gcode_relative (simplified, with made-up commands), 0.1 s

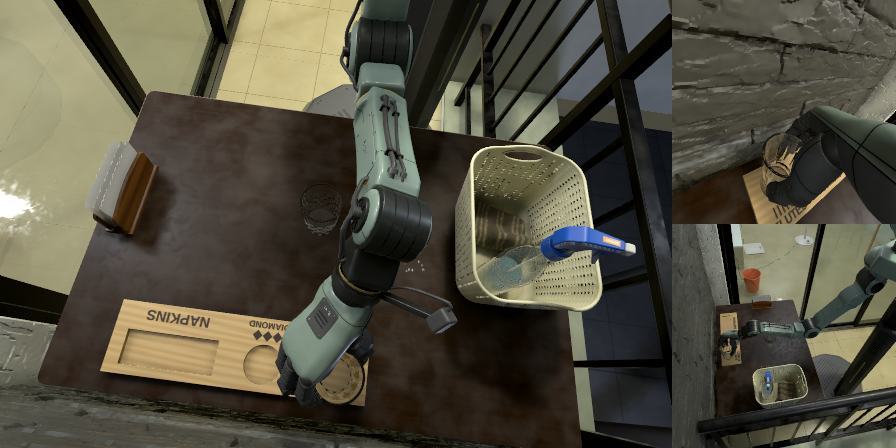R 563 581 826, 0 38 -93, 100 -2 0, 61, tips 19 17 148, 27 97 150, 5 97 149, -16 91 145. Base. Camera 586 552 1401, -25 -27 -93, -83 56 6

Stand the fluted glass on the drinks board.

G91 G1 X0.4 Y-0.2 Z-0.2 A0.0 B0.0 C0.0 S46.2
